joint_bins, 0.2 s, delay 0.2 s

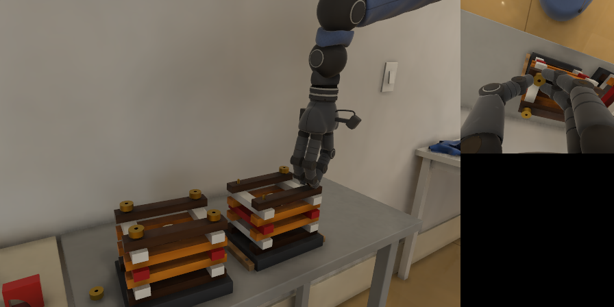R joints 122 51 -123 132 -72 10 79, 577 -278 179, 1 1 -100, 5 100 1, 12, tips 0 -18 176, 15 17 178, -15 16 178. Torso joints 631. Base. Camera 261 379 456, 63 -72 -31, -75 -66 2

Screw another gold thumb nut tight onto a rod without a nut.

127 128 129 128 127 128 200 0 128 128 128 128 128 128 128 128 128 128 128 128 128
